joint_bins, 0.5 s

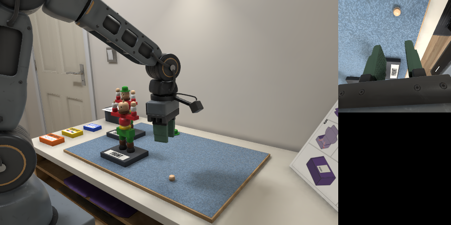R joints 17 7 117 0 55 -123, 416 -111 144, 0 0 -100, -96 -27 0, 34. Torso joints 424. Base. Camera -64 -521 382, 75 61 -26, 63 -78 -2

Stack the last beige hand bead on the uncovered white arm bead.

140 163 140 128 80 116 92 128 128 128 128
